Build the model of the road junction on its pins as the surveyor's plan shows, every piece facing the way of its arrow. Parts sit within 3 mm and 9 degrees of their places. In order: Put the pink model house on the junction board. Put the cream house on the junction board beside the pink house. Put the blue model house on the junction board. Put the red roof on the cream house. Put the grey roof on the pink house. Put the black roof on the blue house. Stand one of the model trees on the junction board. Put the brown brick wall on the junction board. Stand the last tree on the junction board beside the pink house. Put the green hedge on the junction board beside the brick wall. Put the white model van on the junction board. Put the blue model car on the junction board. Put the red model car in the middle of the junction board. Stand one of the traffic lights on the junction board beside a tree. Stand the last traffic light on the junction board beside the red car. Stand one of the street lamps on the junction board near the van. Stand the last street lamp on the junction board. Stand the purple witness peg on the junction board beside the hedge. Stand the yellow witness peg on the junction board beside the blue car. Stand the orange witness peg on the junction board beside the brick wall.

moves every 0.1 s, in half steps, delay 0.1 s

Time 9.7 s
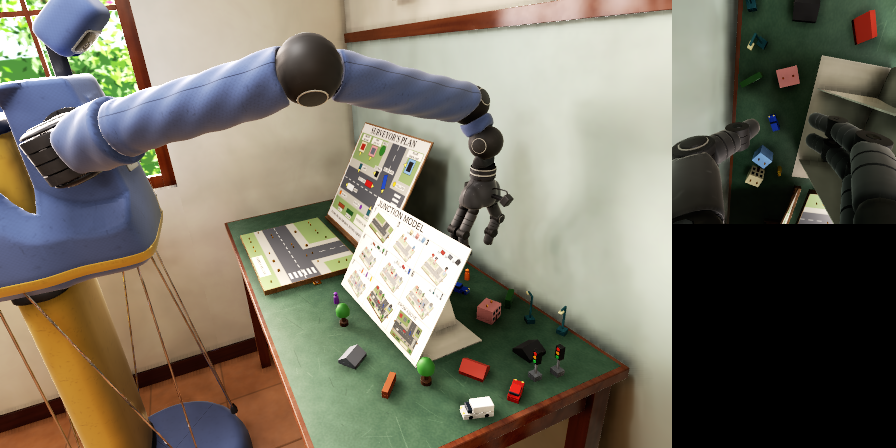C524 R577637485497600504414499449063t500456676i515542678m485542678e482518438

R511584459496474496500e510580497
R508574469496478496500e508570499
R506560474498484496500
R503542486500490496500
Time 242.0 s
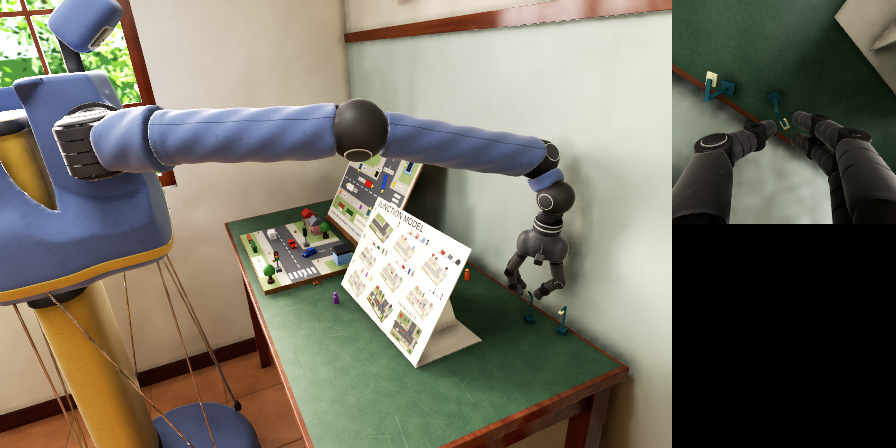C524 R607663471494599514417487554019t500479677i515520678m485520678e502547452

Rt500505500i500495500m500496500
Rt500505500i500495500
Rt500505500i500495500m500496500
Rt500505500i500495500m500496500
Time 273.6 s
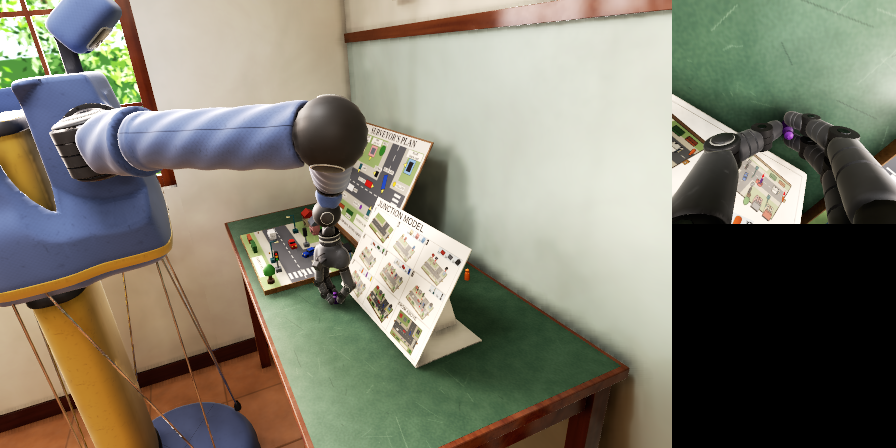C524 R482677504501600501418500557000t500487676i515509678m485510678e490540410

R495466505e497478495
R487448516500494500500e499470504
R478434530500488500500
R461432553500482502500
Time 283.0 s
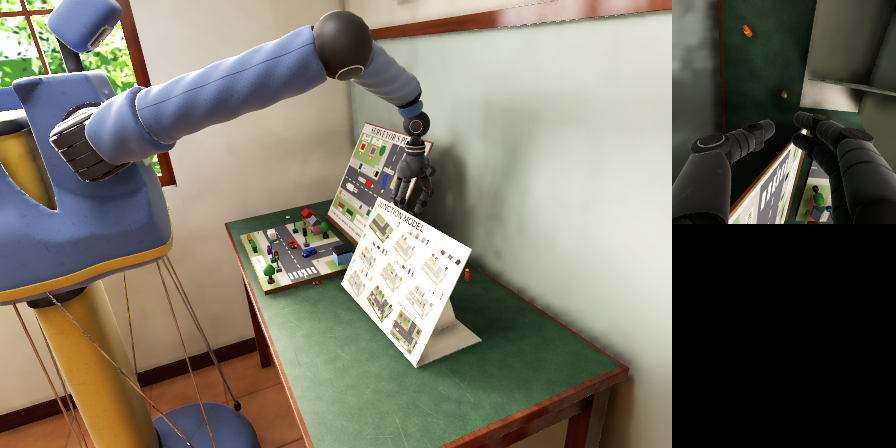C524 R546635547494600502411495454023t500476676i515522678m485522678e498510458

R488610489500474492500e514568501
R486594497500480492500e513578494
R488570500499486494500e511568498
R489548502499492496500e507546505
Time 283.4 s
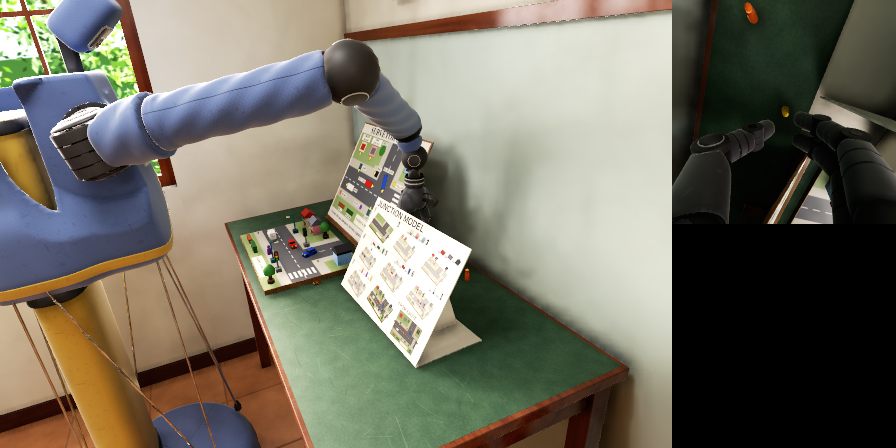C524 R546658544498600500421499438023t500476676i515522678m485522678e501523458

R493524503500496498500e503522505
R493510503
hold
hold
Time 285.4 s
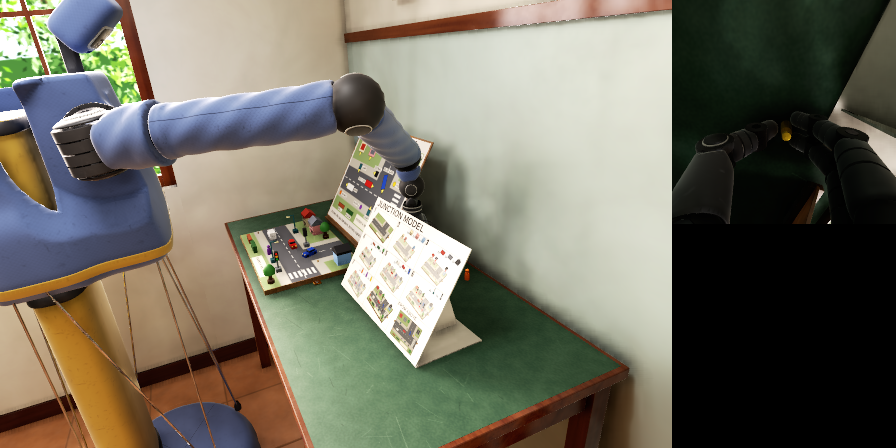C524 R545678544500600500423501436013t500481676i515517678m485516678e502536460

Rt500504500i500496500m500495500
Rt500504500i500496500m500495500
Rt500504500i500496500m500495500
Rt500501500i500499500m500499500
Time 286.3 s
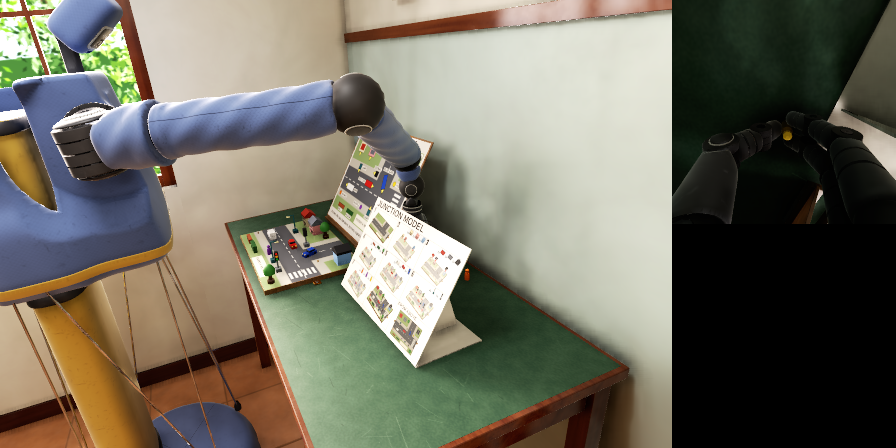C524 R545678544500600500423501436002t500486676i515512677m485510678e502536460

hold
hold
R498482502
R500466502
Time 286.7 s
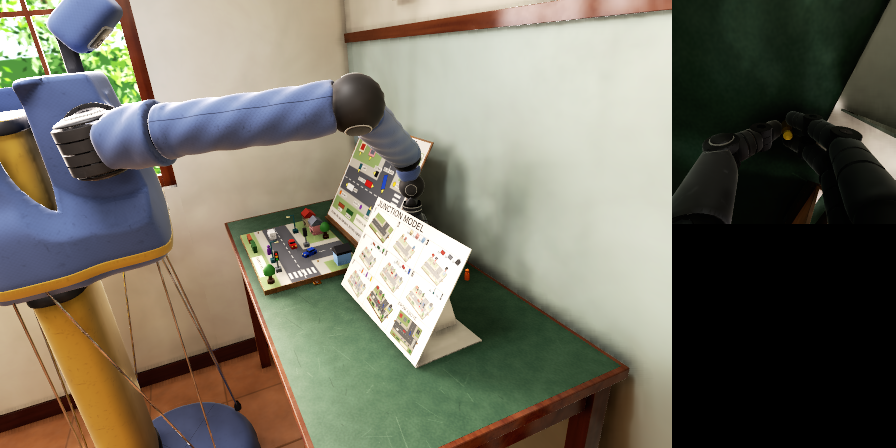C524 R545678544500600500423501436001t500487676i515511678m485509678e502536460

R504438501500504502500e498470502
R504418501500508502500e496458499
R507392507500514502500e493448493
R504380511501520504500e493450495
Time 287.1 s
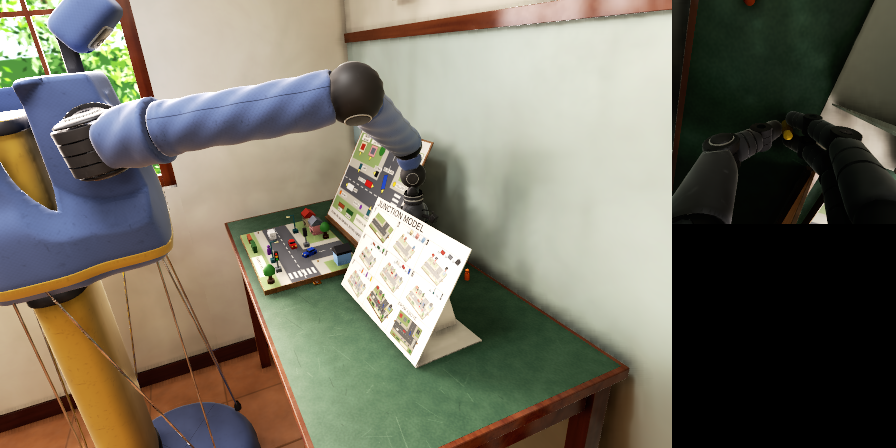C524 R546667545500600501422500438001t500487676i515511678m485509678e501529459

R499372514501526504500e491448494
R493372515499530504500e490448498
R484374519499534504500e490450500
R475380522499534504500e490454500
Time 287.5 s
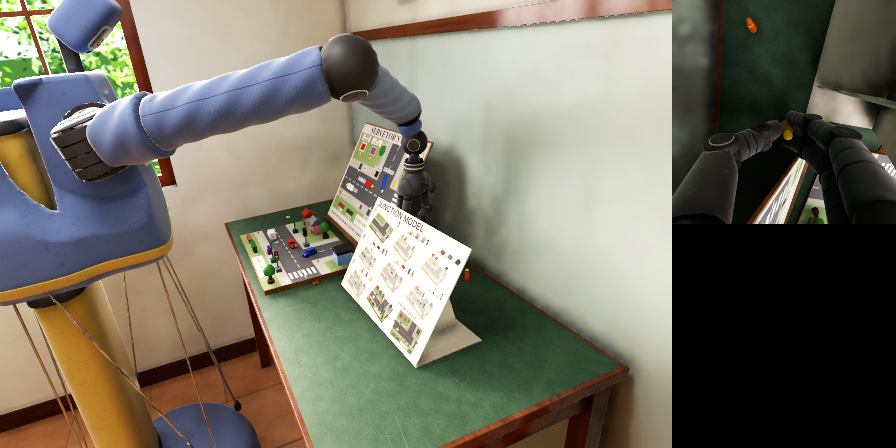C524 R547641547498600502412499453001t500487676i515511678m485509678e499517456

R462398525499530504500e489458502
R449420531500524502500e485444511
R442446537500516502500e487450522
R434466544498508502500
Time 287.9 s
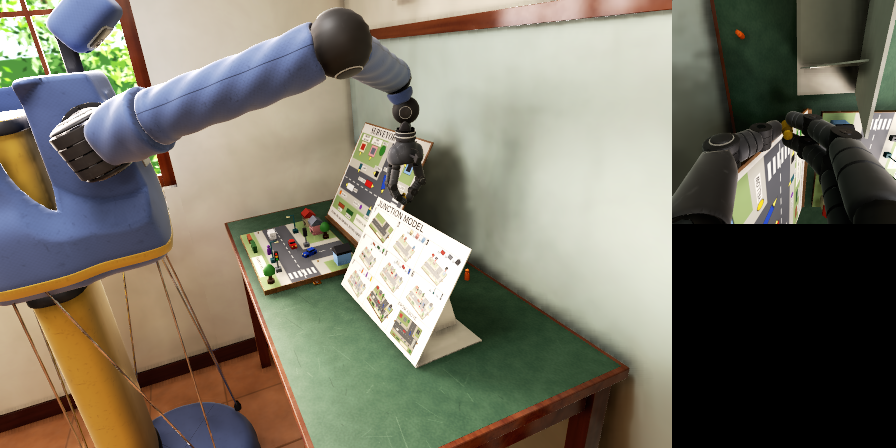C524 R540620552497600503404498473001t500487676i515511678m485509678e496506455

R422492542498500502500
R413512538498494502500
R400534529498490502500
R391550523498484500500e507522516
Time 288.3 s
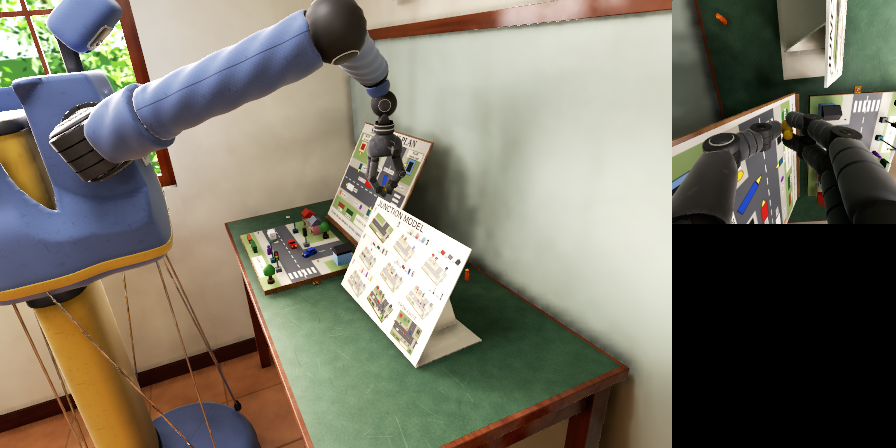C524 R524618560497600502403498474001t500487676i515511678m485509678e495502459

R389560517500482500500e507524514
R392562511500482500500
R392566509500482500500
R394570508498480500500
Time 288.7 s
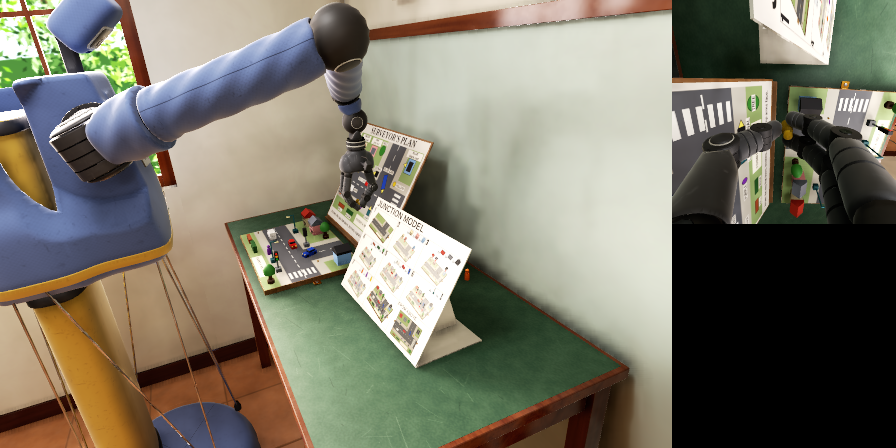C524 R502630564498600501407498463001t500487676i515511678m485509678e497506463

R397574506500480500500
R399578504500482500500e511548535
R406580500500484500500e509546536
R415582497500484500500e509560536
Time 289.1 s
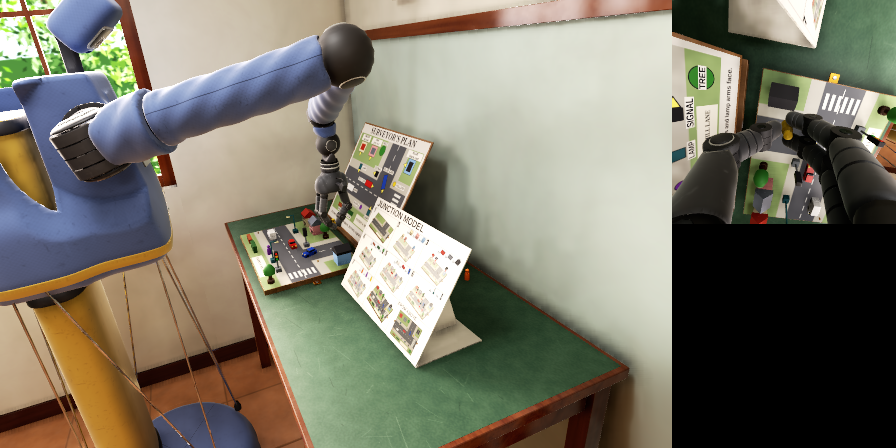C524 R481646565499600500413499451001t500487676i515511678m485509678e499515470

R436580493500488500500e513578519
R458570494500492500500e510572510
R477552493
R487536493500498500500
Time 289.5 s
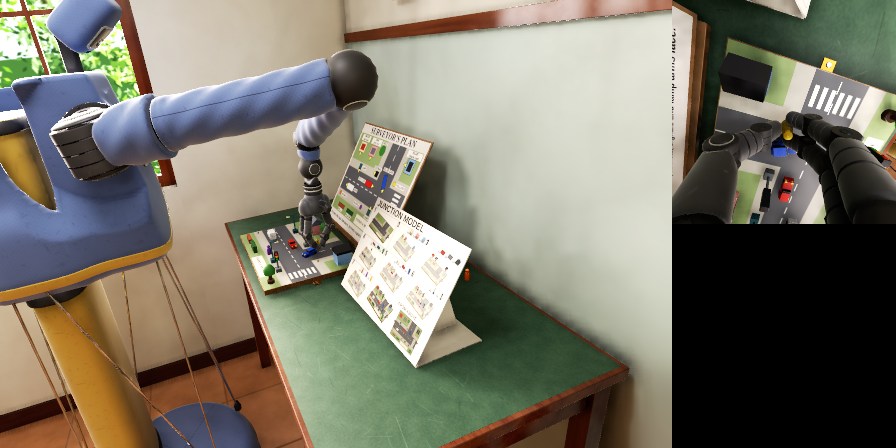C524 R468663564499600499418498443001t500487676i515511678m485509678e501527476

R492514498
R496504499
hold
hold
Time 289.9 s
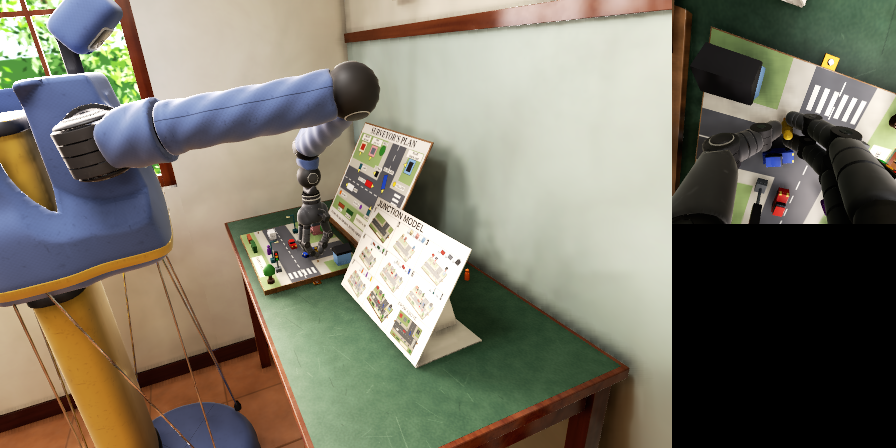C524 R466668563499600499418498443001t500487676i515511678m485509678e502531477

R498500502
hold
R498500502
hold
hold
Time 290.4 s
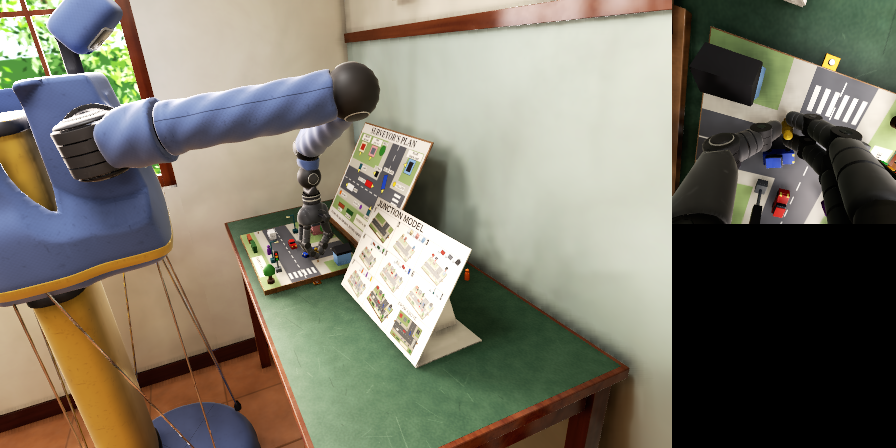C524 R467669563499600499418498443001t500487676i515511678m485509678e502532477

hold
R498500502
R498504502
R500508500498500500500
R500510500
R500508502498500500500
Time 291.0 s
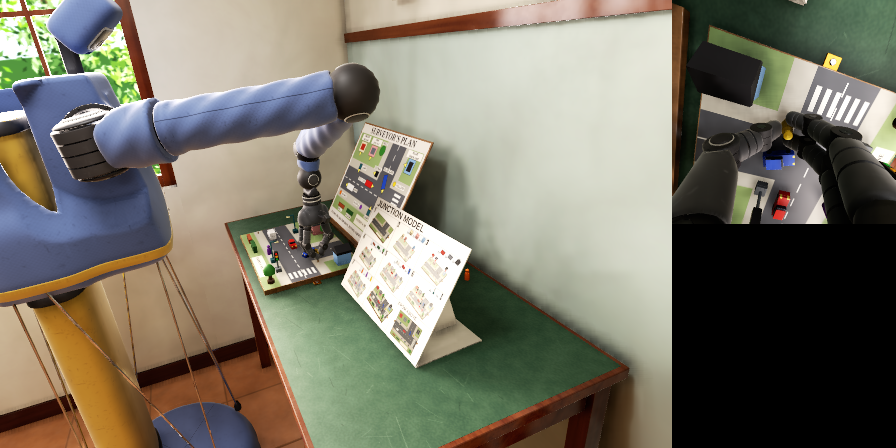C524 R467670563499600498418498443001t500487676i515511678m485509678e502533477

R498506502
R498506502
R498506502
R498506502
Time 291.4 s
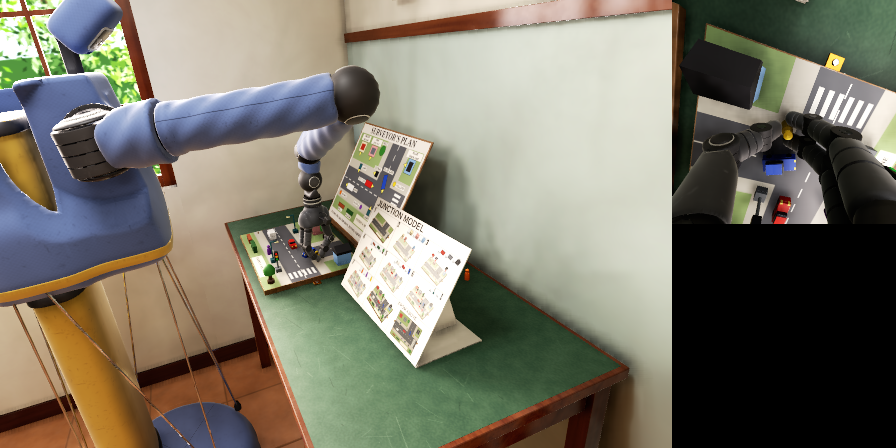C524 R467672563499600498418498442001t500487676i515511678m485509678e502534478

R498506500
R498504500
R498502502
R498502502
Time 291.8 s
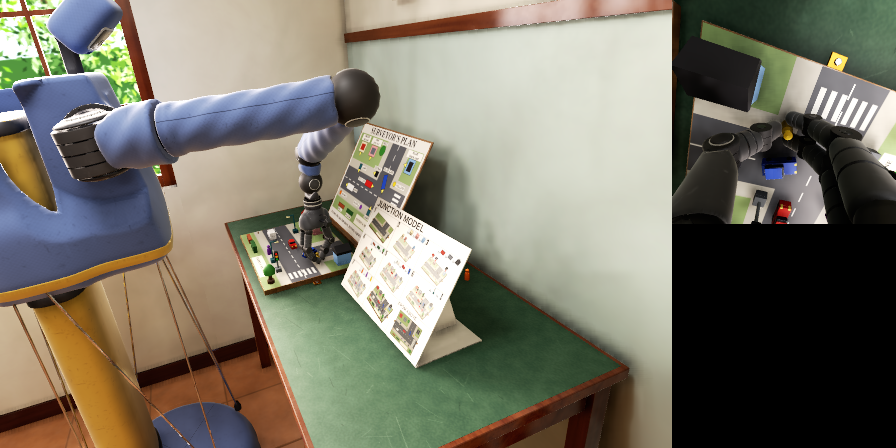C524 R467673563499600498418498443001t500487676i515511678m485508678e502535478

R498498502
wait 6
Rt500502499i500498499m500500499
Rt500497500i500503500m500505500
Rt500493500i500508500m500510500
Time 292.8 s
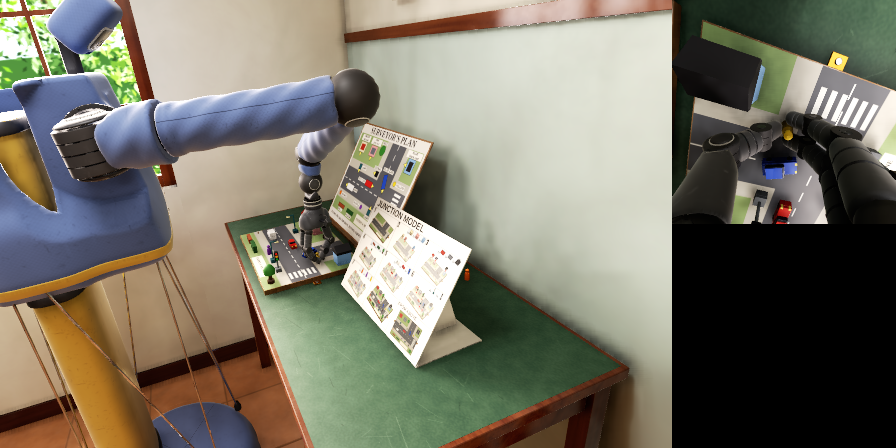C524 R467673564499600498418498443001t500487676i515511678m485509677e502535479

Rt500492501i500508500m500511501
Ri500507501m500509501
Rt500496500i500503500m500504500
Rt500497500m500501500
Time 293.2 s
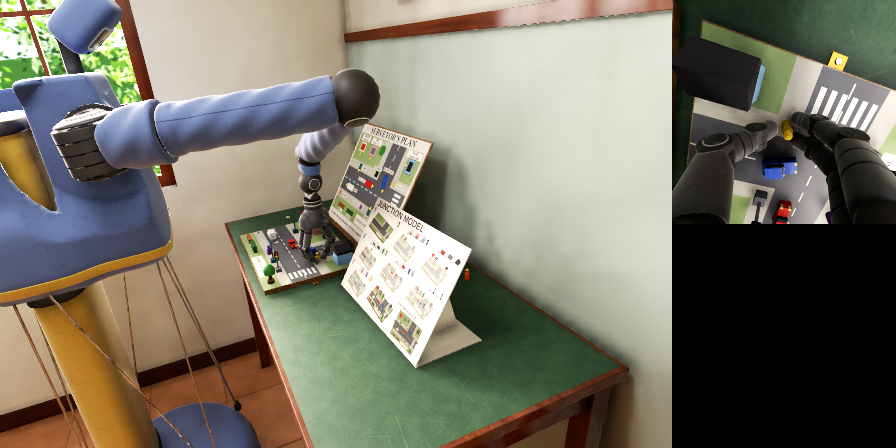C524 R467673564499600498418498443018t500480676i515520678m485520678e502535479

R498498500
R496486499
R498470500t500499501
R500444502t500500501
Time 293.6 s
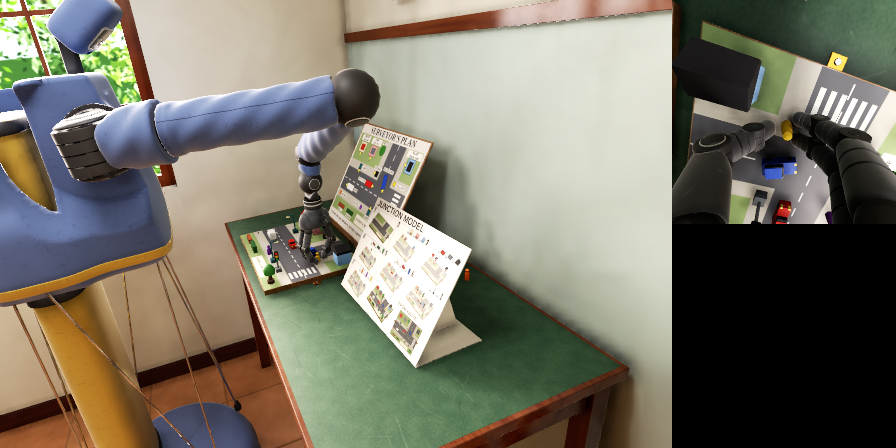C524 R467673563499600498418498443020t500478676i515520678m485521678e502535478

R502420500t500499500i500501500m500501500
R517398495498498502500e492430470
R535388487497496504500i500501500e488420457
R555386482497496504500
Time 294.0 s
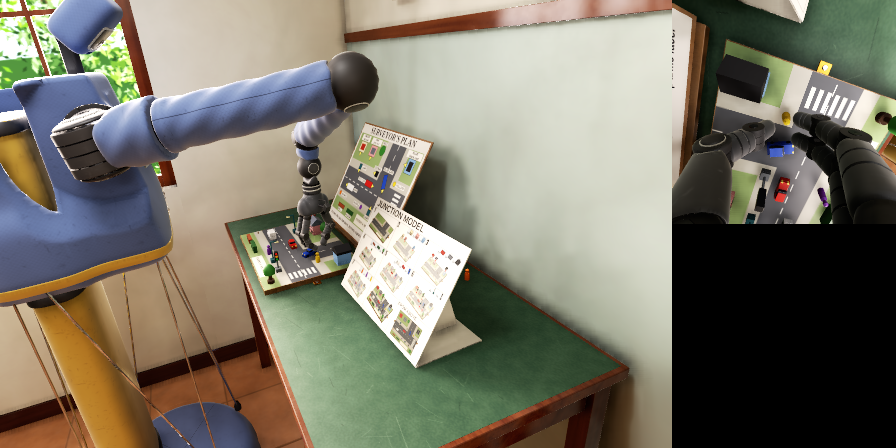C524 R469658563499600498418498442022t500477677i515521678m485521678e501524474

R568392477497496504500
R577400472497496504500
R581402471497496504500e482444447
R585404474497494504500e482446458
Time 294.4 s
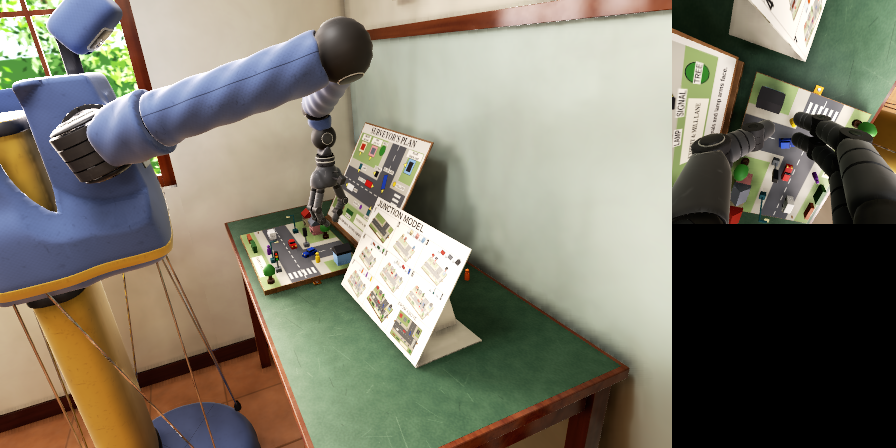C524 R482635558496600497420495440023t500476677i515521678m485521678e498510462

R587406473497494504500e481448464
R591412471497494504500
R596418470495494503500
R598432471496494501500e477442502
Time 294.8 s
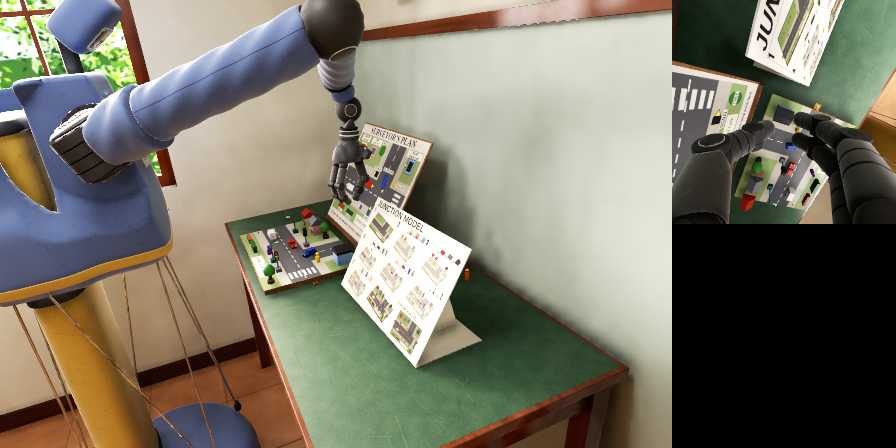C524 R501616551493600496423492436023t500476677i515521678m485521678e494498453

R602448471498492500500e467420520
R603468474500492500500e476440526
R601492473500490498500e495484524
R602526471501490496500
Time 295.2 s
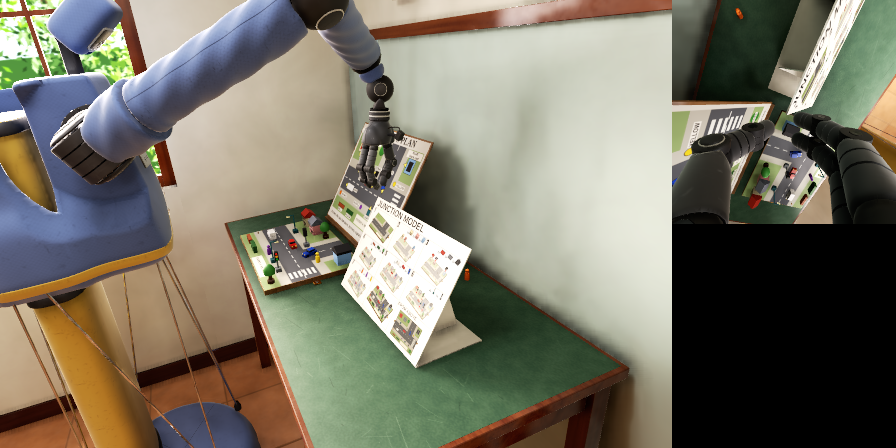C524 R523605545491599494427490432023t500476677i515521678m485521678e488485455

R602554467503490496500e525554509
R597574464503490496500
R589584465503488495500
R582590465504488493500
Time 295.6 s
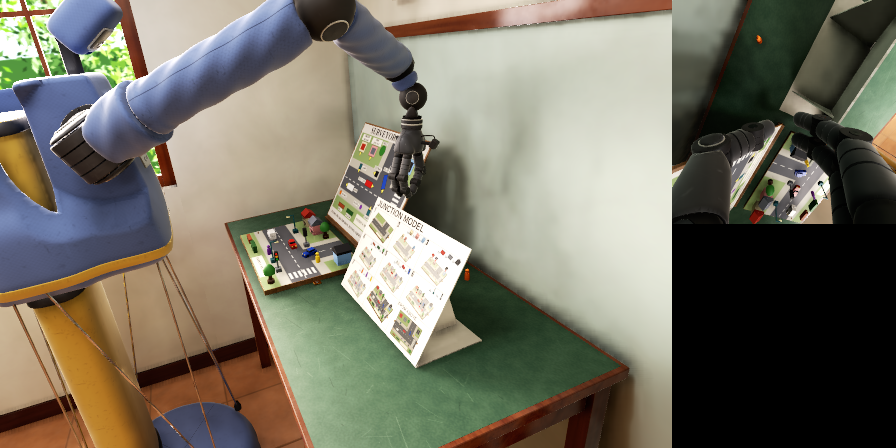C524 R545614538492600495432491427023t500476677i515521678m485521678e492492457

R576594466504490493500e529584498
R574598466504492493500e529596496
R574602464504492493500
R572604465504492493500
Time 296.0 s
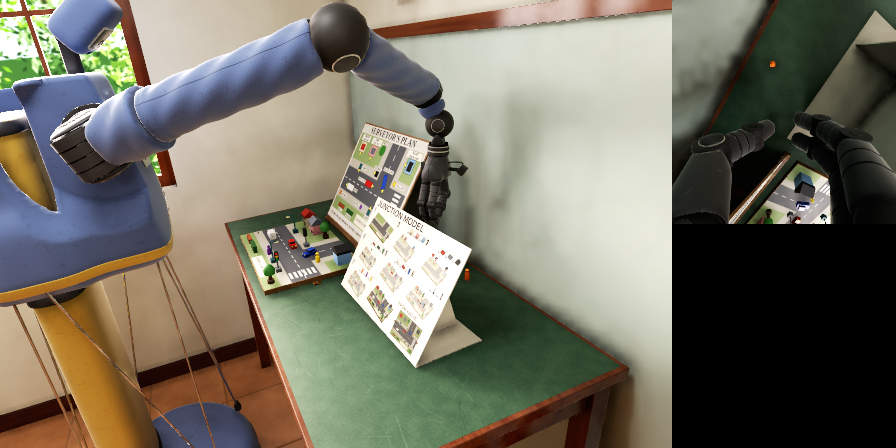C524 R562634531495600497438494422023t500476677i515521678m485521678e497507458

R567604471504492493500e520590512
R554596476504494493500e519602506
R541584480503496495500e515602499
R527566485e510592500
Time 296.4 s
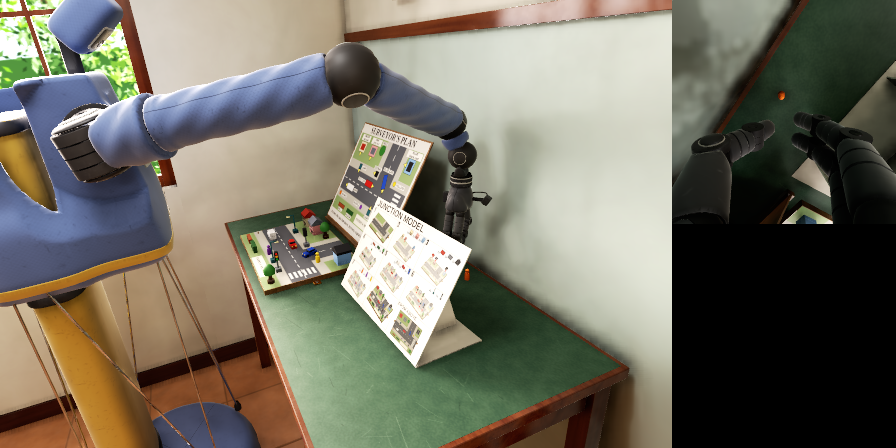C524 R577655524498600499442498418023t500476677i515521678m485521678e501524460

R516546491501498496500e506566501
R504526499
R498508502500500498500
hold
